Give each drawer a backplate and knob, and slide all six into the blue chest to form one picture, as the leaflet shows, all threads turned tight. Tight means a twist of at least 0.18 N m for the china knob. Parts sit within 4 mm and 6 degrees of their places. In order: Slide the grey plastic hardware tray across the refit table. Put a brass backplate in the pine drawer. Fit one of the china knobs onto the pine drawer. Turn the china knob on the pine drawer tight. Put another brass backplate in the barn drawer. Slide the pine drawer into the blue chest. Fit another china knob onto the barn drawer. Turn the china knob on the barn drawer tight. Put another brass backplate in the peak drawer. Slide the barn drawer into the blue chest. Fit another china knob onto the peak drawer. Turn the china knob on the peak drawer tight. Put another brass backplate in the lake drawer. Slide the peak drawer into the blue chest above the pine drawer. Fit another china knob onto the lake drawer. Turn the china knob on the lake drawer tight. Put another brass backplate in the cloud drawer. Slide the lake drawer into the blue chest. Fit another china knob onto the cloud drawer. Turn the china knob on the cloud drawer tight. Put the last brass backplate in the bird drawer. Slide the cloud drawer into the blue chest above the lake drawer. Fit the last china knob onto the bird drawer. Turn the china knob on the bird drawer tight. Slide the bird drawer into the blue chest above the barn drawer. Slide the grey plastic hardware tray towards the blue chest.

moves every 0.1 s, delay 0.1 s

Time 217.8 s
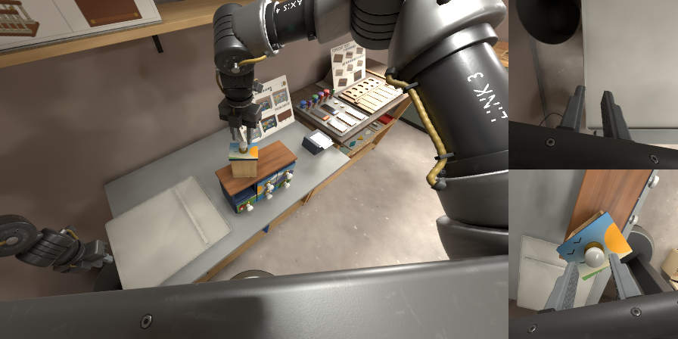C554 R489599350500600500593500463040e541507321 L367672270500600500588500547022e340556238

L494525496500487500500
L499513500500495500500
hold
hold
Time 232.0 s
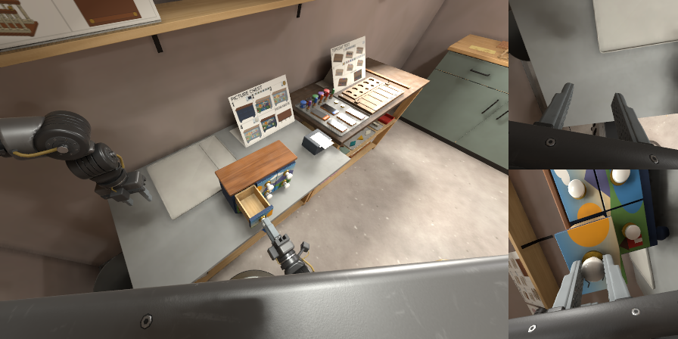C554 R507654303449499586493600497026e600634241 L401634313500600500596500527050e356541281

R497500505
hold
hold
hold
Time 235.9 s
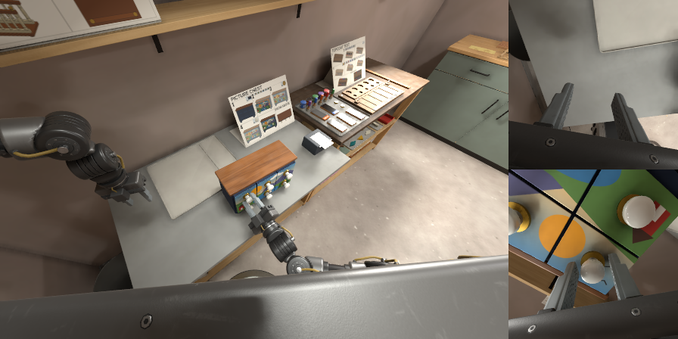C554 R492654326444500583443573462047e588637255 L401635313500600500596500527050e356541282

hold
R503500497
R504500494
R508500487
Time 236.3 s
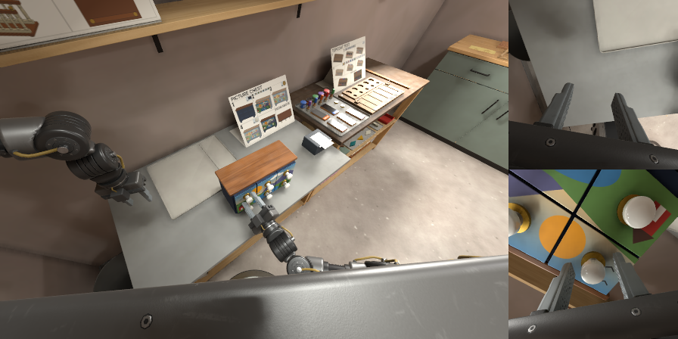C554 R492654326444500583443573461050e589637255 L401634313500600500596500527050e356541282

R514500479
R519500472e518496483
R521500470e520495483
R517500474
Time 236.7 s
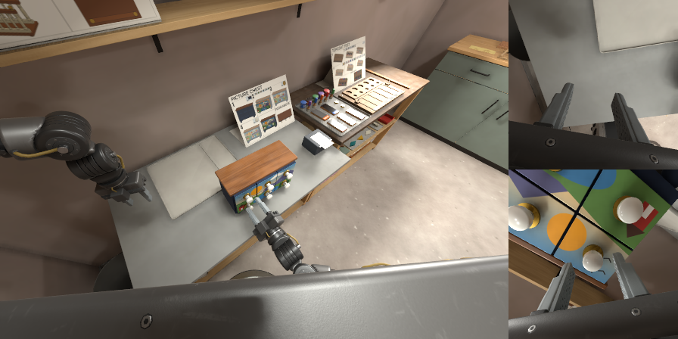C554 R497655319444500583443573461050e594636249 L401635313500600500596500527050e356541281

R512500482
R507500490
hold
hold
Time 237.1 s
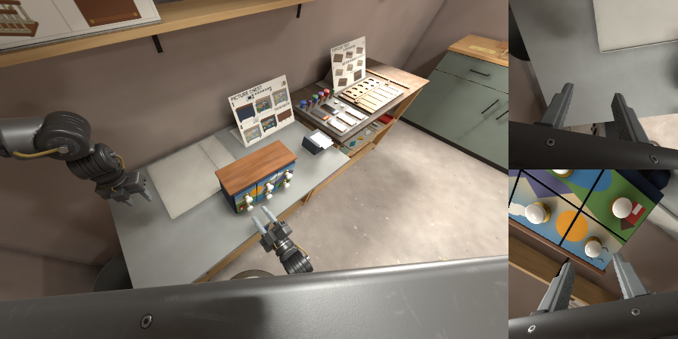C554 R502654311444500583443573461050e599635245 L401635313500600500596500527050e356541282

hold
R504500495501500499492
R511501490502500497500
R525506490505500492500
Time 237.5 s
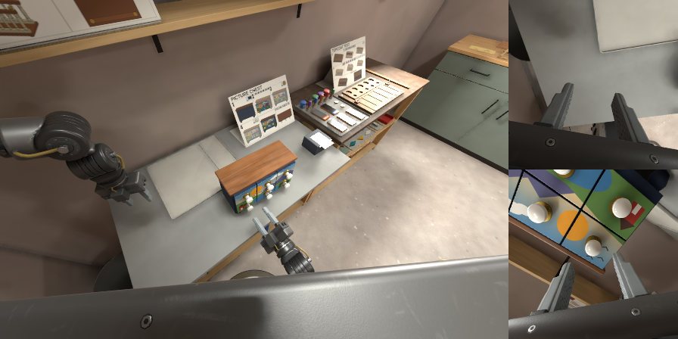C554 R503655310444500583444573462050e600635244 L401635313500600500596500527050e356541281

R538511495509500487500
R548517508514500480500e531484507
R552521522518500474500e528483517
R549522536521500469500
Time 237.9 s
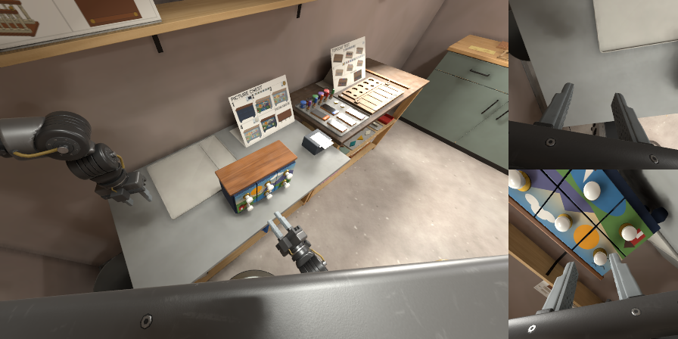C554 R518659310444500583461588473042e609630243 L401634313500600500596500527050e356541282

R544523544522500467500
R537522550522501467500
R530521553522501468500
R521518556520501469500e490498534
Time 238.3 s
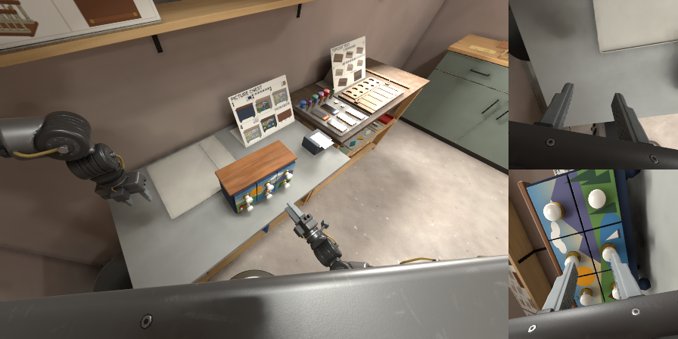C554 R535668327444499583503600503042e615625252 L401635313500600500596500527050e356541281

R513516557518500472500e485500536
R500510550513500479500e481502532
R491505538509500485500e481503525
R487501525505501491500
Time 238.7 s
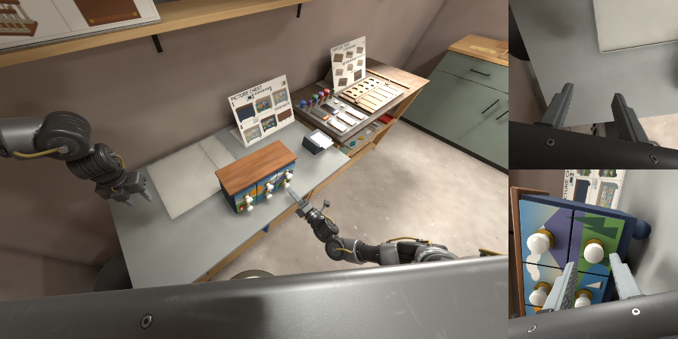C554 R538674347444499583535590525042e609625265 L401635312500600500596500527050e356541281

R490500516503501495500
R493500509501500498500
R496500506500500499460
R498500503500500500460
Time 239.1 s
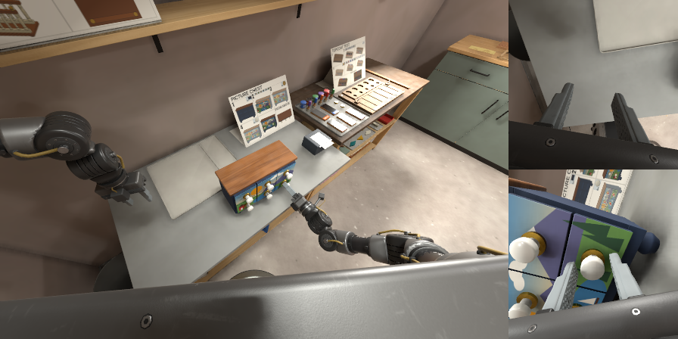C554 R535674354444500583541586528042e604626270 L401635313500600500596500527050e356541282

R499500501500500500460
R500500500500500500471
R500500500499500501500
R500500500496500506500
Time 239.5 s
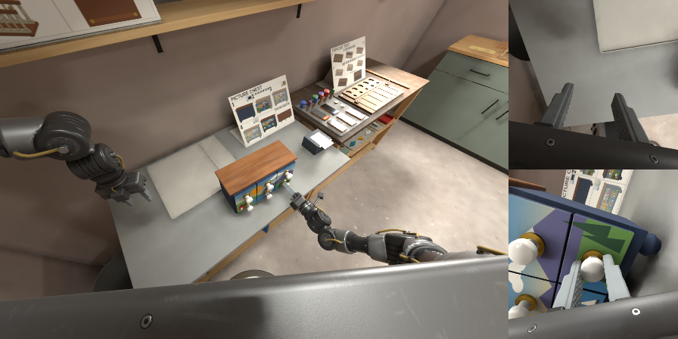C554 R534674355444500583541587528026e604626271 L401635313500600500596500527050e356541282

R500500500491500513500
R500501500483500524500
R501501501477500534500
R501501501473500540500e500504491
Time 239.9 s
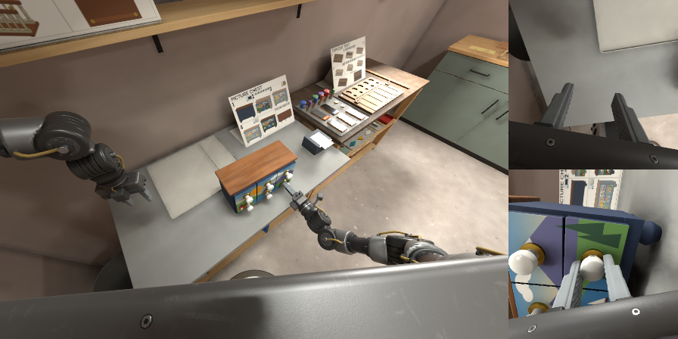C554 R534674354444500583522596515027e604627269 L401635313500600500596500527050e356541282

R502501501473500540500
R501502501478500532500
R502502501484500523500
R501502500491500512500
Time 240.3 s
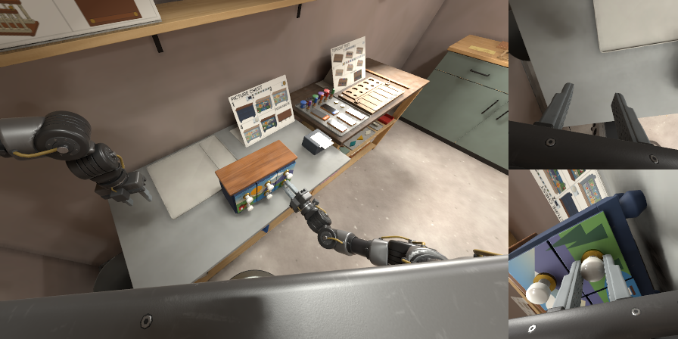C554 R534673355444499583476596485027e604628266 L401634313500600500596500527050e356541282

hold
hold
R500502500498500501524
hold
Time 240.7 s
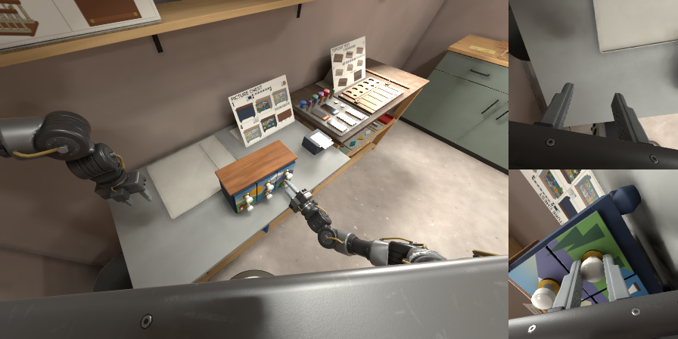C554 R534673355444499583470593480026e604629265 L401634313500600500596500527050e356541282

hold
hold
R501500499
R503500496
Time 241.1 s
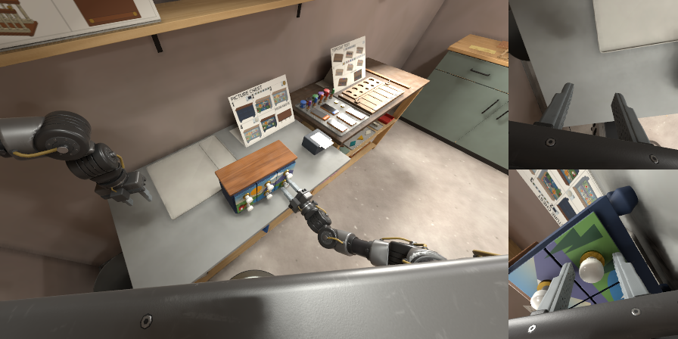C554 R534674354444500583469593479050e604629264 L401634312500600500596500527050e356541281

R506500491
R512500483
R517500475
R519500471e518494483
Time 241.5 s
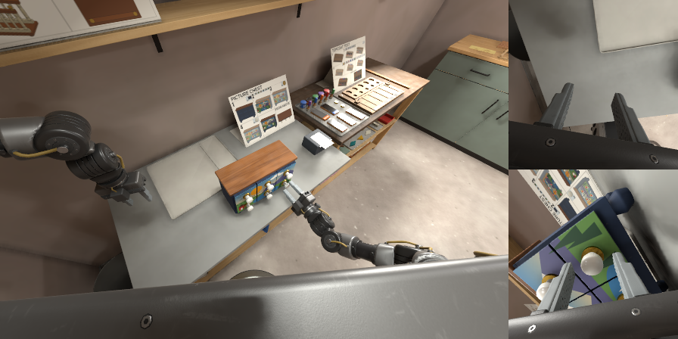C554 R537674350444500583469593479050e607628262 L401634313500600500596500527050e356541281

R519499471e517493484
R515500478e513495487
R509501485e508498490
R504500493e503500496
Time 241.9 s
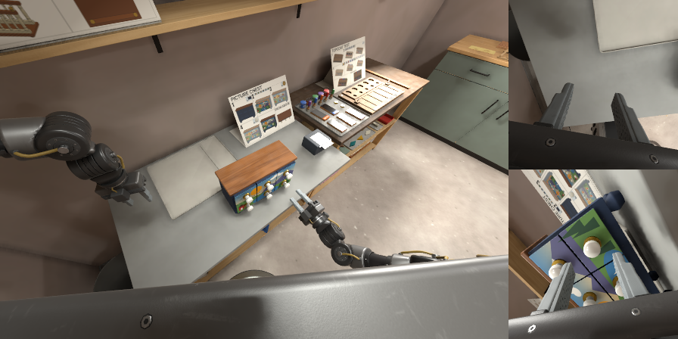C554 R544674340444500583469593479050e613626256 L401635313500600500596500527050e356541282

hold
hold
hold
hold
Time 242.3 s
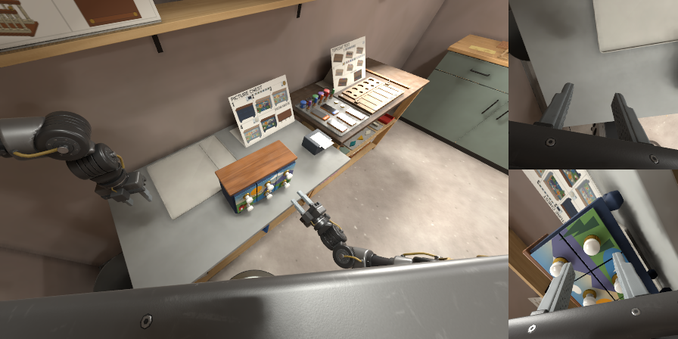C554 R544674339444500583469593479050e614625254 L401635313500600500596500527050e356541281

hold
hold
hold
hold
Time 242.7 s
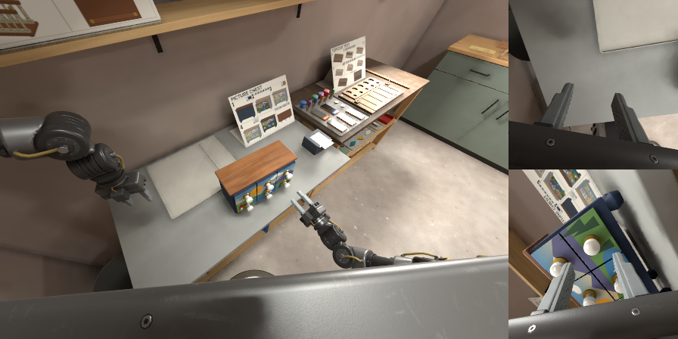C554 R544674339444500583469593479050e614625254 L401635313500600500596500527050e356541282

hold
hold
hold
hold
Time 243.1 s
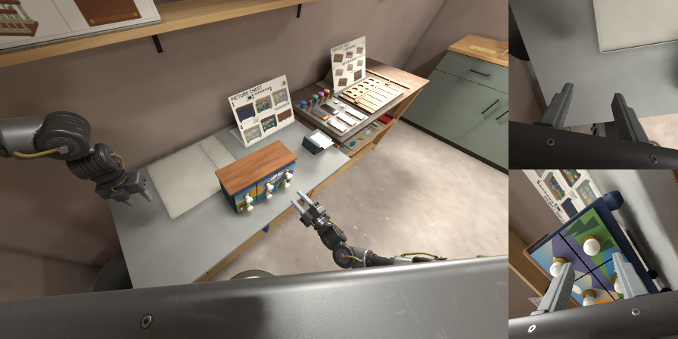C554 R544674339444500583469593479050e614625254 L401635313500600500596500527050e356541281

done
